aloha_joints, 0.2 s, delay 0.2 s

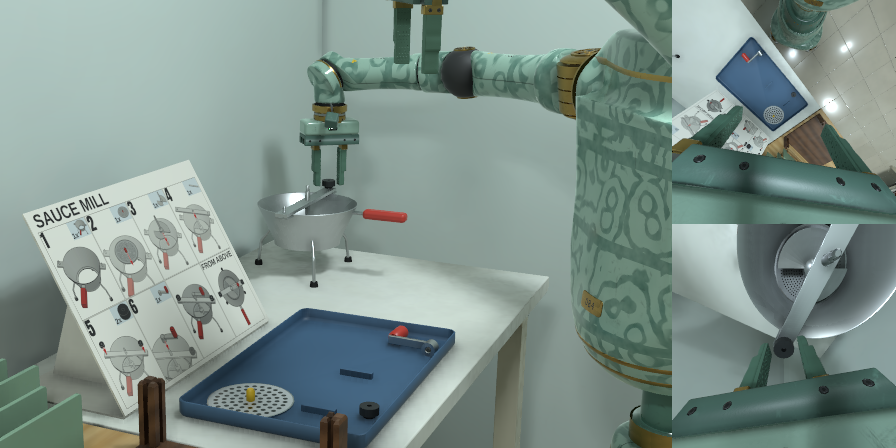R joints 87 77 -89 38 -118 102 -163, 358 -740 161, 0 0 -100, 100 5 0, 38. L joints 138 1 -100 68 -89 122 -155, 410 -35 472, 0 0 -100, 0 100 0, 110. Torso joints 387. Base. Camera 841 1307 612, -23 -94 -25, -97 23 1
[2.409, 0.014, -1.738, 1.194, -1.550, 2.130, -2.702, 1.00, 1.518, 1.336, -1.549, 0.669, -2.053, 1.778, -2.841, 0.34, 0.387, 0.000, 0.000, 0.000]

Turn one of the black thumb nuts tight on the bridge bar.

[2.409, 0.013, -1.738, 1.194, -1.550, 2.130, -2.703, 1.00, 1.499, 1.333, -1.515, 0.661, -2.073, 1.787, -2.332, 0.04, 0.387, 0.000, 0.000, 0.000]
